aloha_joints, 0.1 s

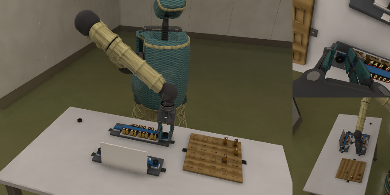R joints 136 23 45 118 123 55 83, 617 -33 935, 1 0 -100, -26 -97 -1, 35. Torso joints 543. Base. Camera 1622 -180 1703, -87 4 -49, 4 100 2
[2.367, 0.395, 0.791, 2.052, 2.140, 0.960, 1.442, 0.32, 0.543, 0.000, 0.000, 0.000]

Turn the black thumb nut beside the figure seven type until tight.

[2.296, 0.436, 0.879, 2.044, 2.073, 1.032, 1.009, 0.36, 0.543, 0.000, 0.000, 0.000]
